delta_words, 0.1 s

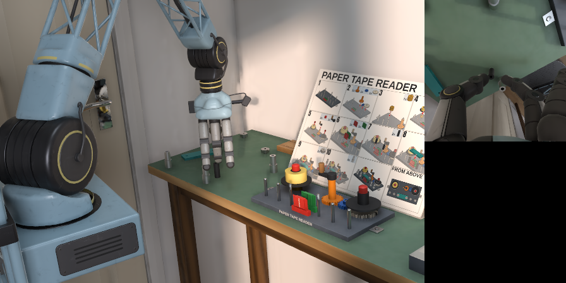R -36 545 1526, 0 100 0, 1 0 -100, 25, tips 0 -25 176, 30 125 157, 0 23 178, -30 124 157. Base. Camera 621, -3 32 95, 100 9 0

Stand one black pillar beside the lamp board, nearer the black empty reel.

R left 4 down 3 away 7 tipaway 0 close 1t500500500i500500500m500500500r500500500 B500500500
